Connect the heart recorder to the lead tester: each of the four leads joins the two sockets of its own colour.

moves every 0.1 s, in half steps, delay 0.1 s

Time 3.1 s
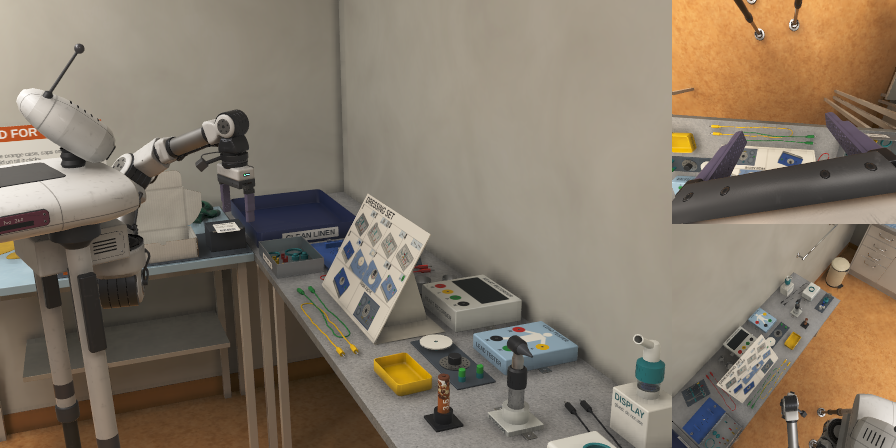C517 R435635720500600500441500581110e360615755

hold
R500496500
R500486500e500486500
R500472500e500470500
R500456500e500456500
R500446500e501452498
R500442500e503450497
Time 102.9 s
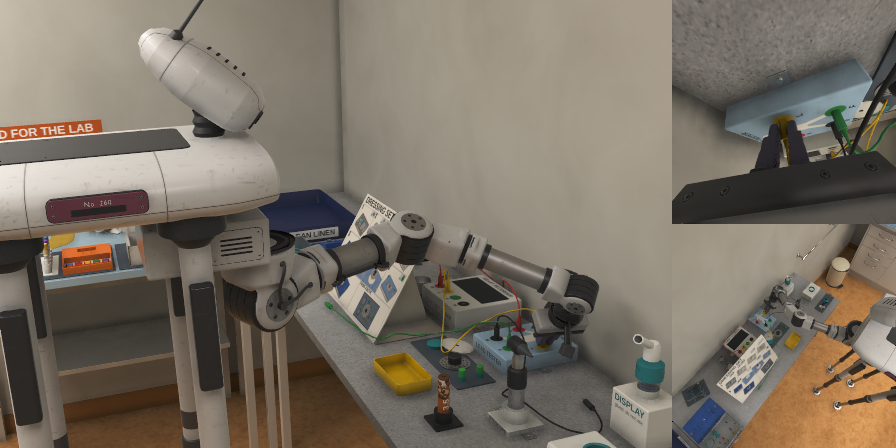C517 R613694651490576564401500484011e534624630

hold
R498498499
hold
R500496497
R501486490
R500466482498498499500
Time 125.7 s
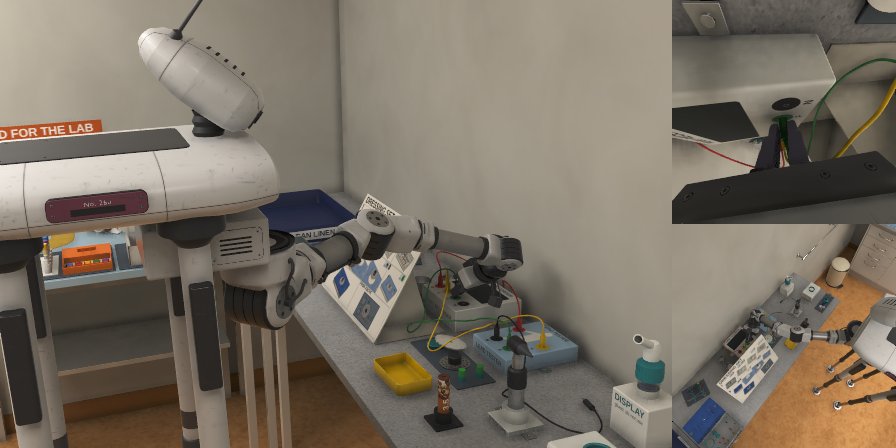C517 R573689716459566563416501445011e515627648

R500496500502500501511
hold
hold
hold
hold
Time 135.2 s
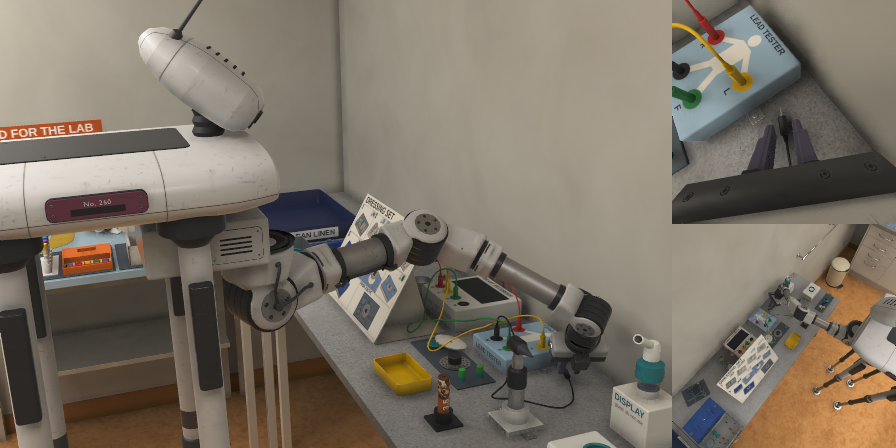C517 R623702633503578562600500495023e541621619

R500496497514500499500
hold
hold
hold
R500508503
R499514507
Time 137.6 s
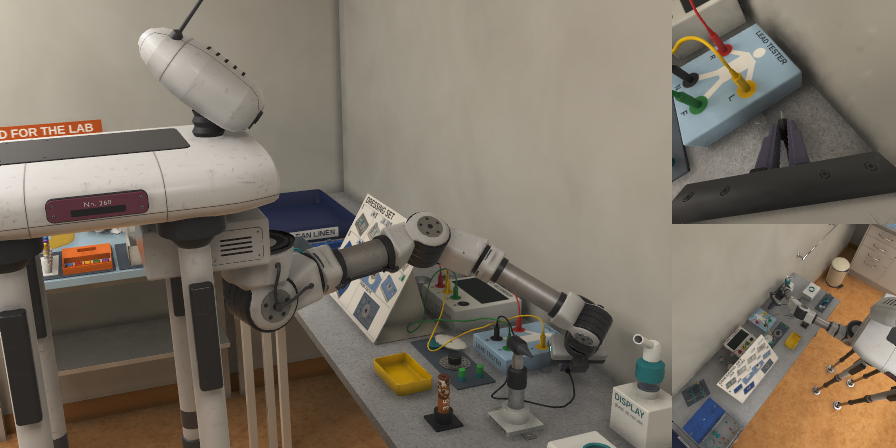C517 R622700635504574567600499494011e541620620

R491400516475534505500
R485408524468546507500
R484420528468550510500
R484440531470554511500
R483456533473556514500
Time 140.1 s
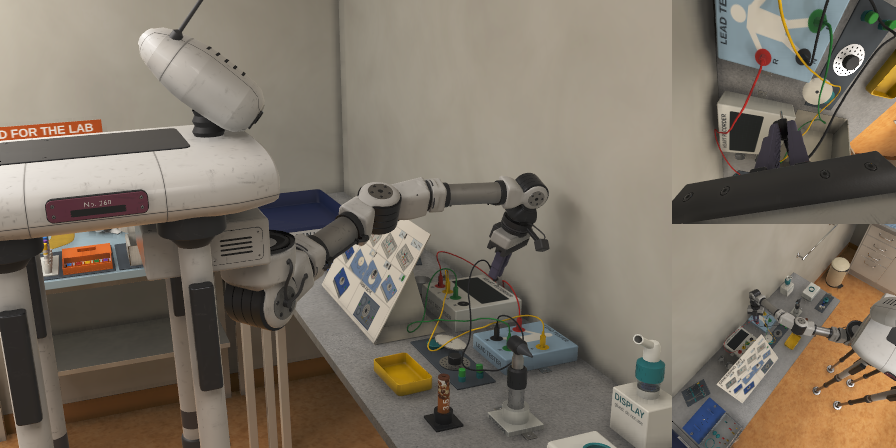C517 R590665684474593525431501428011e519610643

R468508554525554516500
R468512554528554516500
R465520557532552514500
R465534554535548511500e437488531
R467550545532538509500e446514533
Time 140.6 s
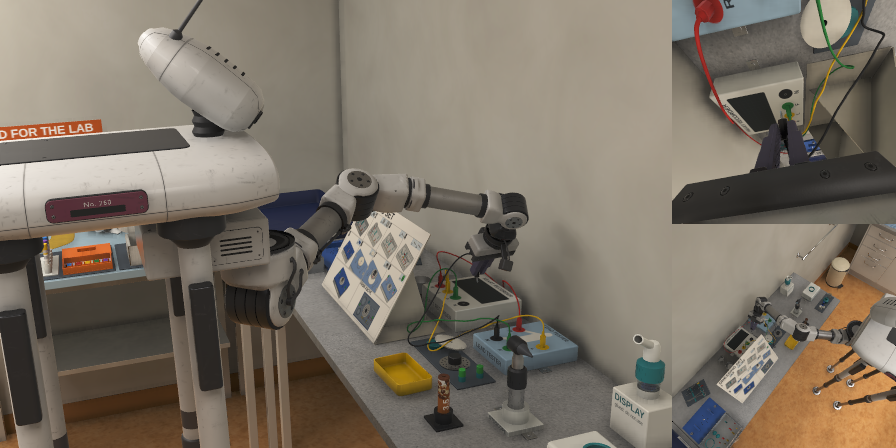C517 R582668697480579558406500467011e506604649

R473562535527528505500e461526527
R486556520517516501500e484526515
R495538509507506501500
R500518500
R500508500
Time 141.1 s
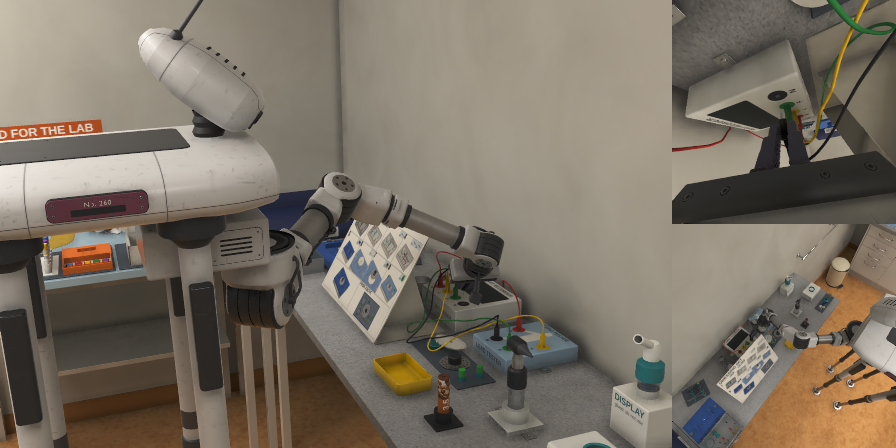C517 R576680705491565575401500488011e498608654

hold
hold
hold
hold
hold
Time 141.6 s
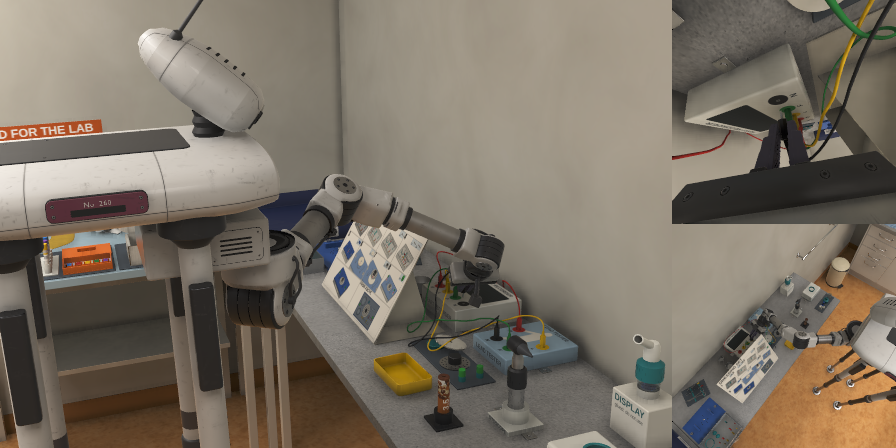C517 R576681705491566575401500487011e498609654

hold
R501510498
R503518497
R501522498
R502516501
R500514500
R500514500
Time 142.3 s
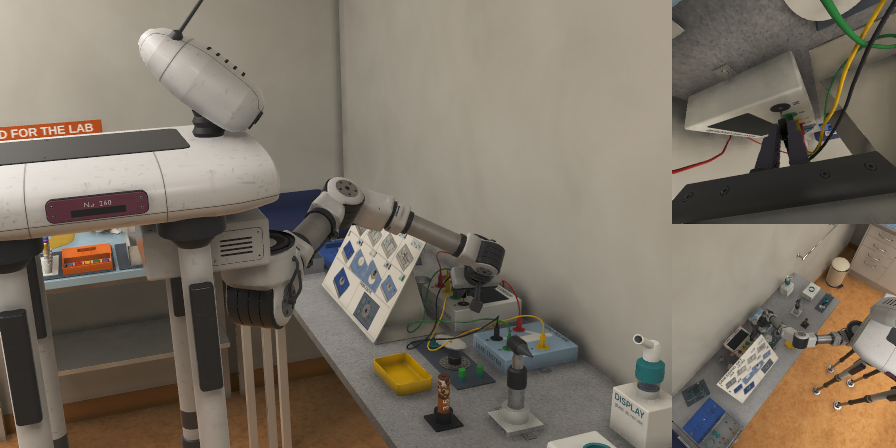C517 R577685705491566575401500487011e499611655

R500516500
R500522500
R500530500497500500500
R500528500496500499500
R500530500
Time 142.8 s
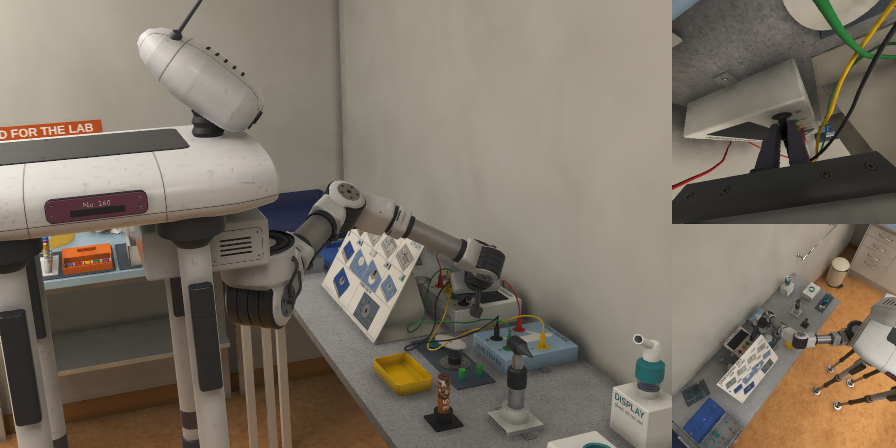C517 R577688705490565575401500487011e500613655

R500534500493502499500
hold
hold
R500520500494500500500
R500510500496500502500
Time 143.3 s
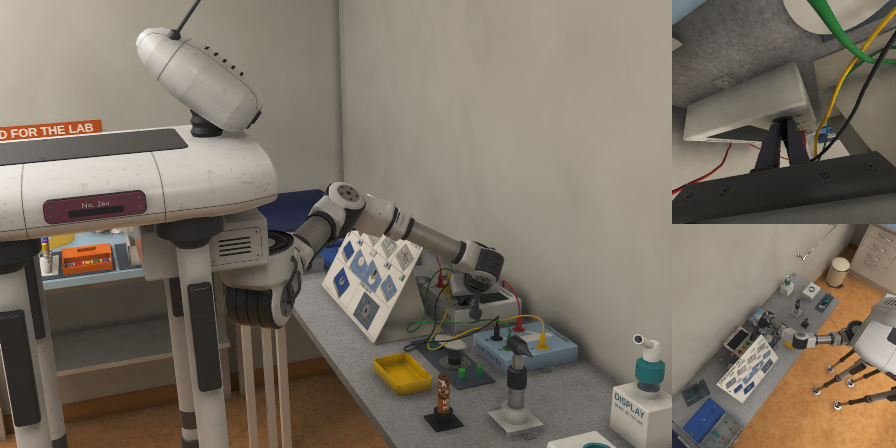C517 R577689705491565575401501487011e500614655

R502502501499500502500
R502496501
hold
hold
R500496500503500500511
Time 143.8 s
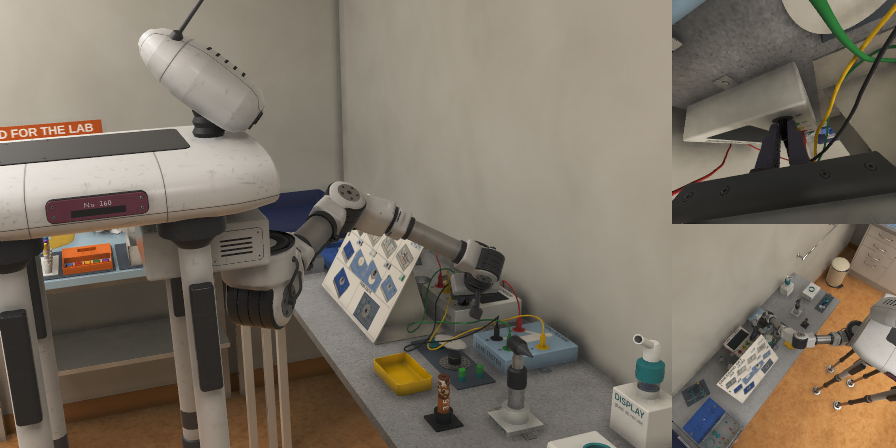C517 R577689705491566574401500487011e500613655

hold
hold
R500498500
R501500498
R501492493
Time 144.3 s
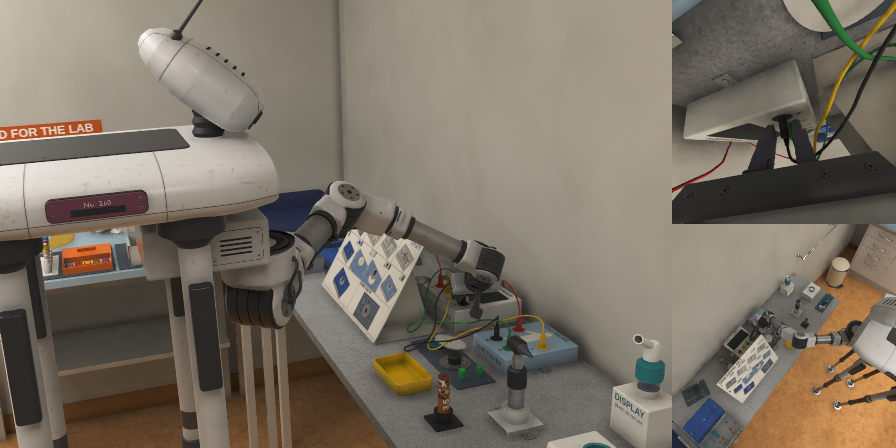C517 R577688705491565575401500487022e500613655

R503478481497500500500
R504454461496500499500
R507434446490498499500
R509422431481496497500
R509420421473494495537e484460494
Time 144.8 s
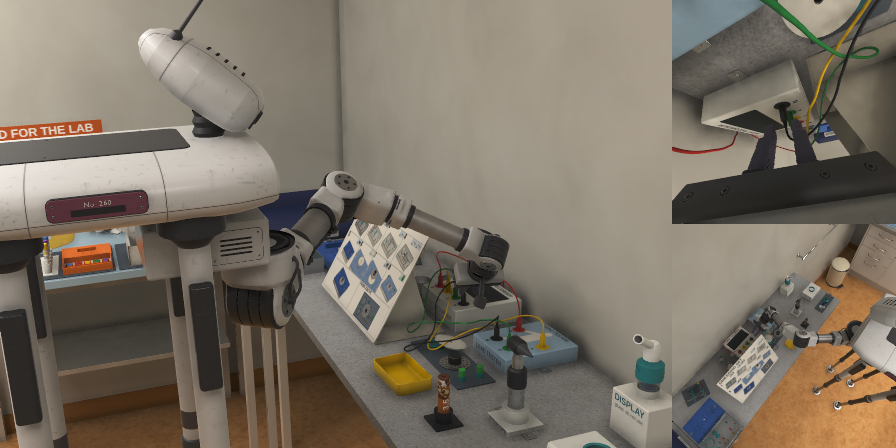C517 R578678696491569572401500487022e499607654

R508426410470494495500e482484503
R508434401469492497500e487492502
R506440395469492497500e494488498
R505444392470492495500
R506450395473492495500
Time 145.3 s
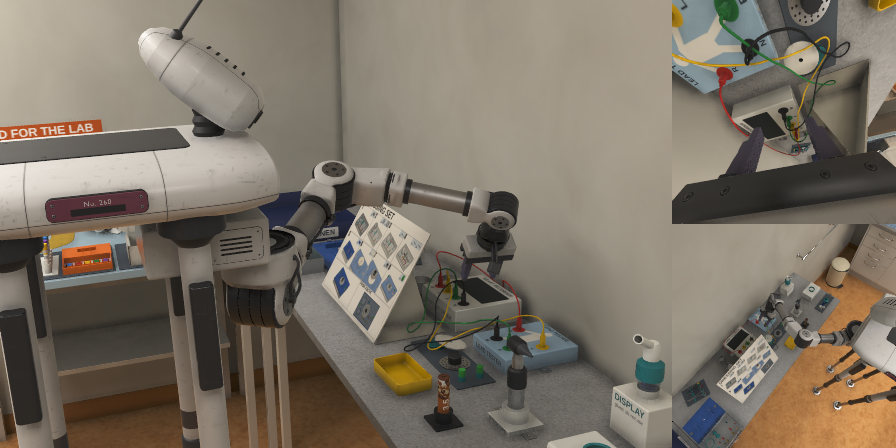C517 R580660670491586550402500481059e496600652

R504456406475492495500
R503470429480496496500
R502482454487498497500
R502492479
hold
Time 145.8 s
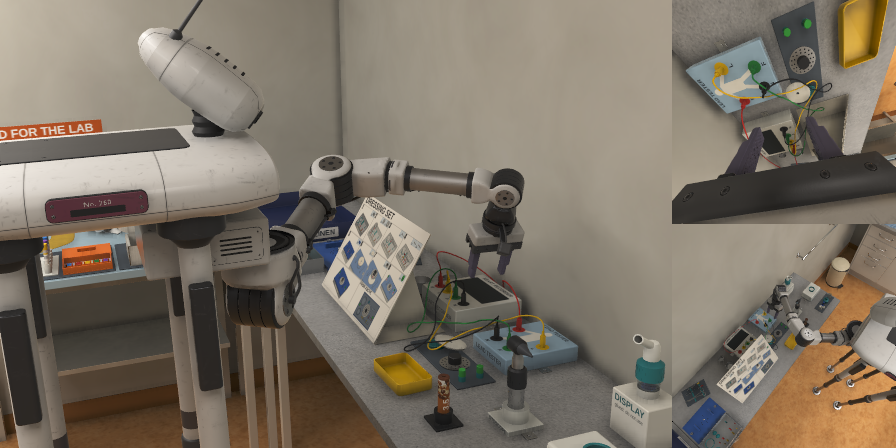C517 R580653654492593537403501478059e496597651

hold
hold
hold
hold
hold
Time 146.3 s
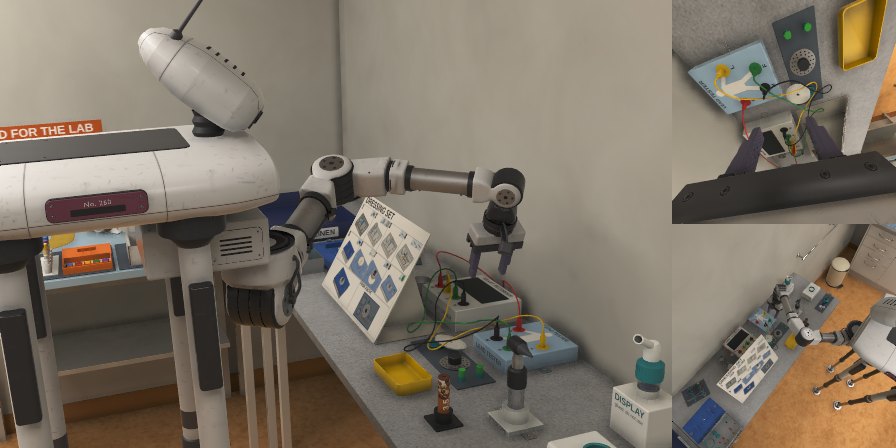C517 R581653654492593537403500478059e497597651

hold
hold
hold
hold
hold
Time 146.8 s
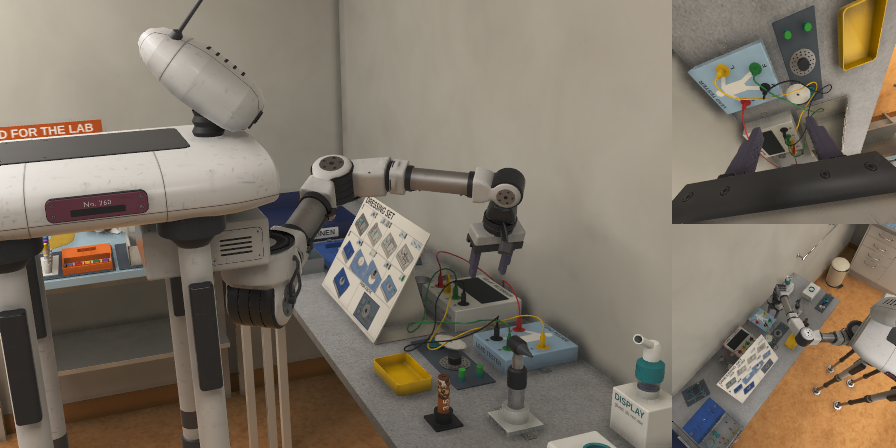C517 R581653654492593537403501478059e497597651

done
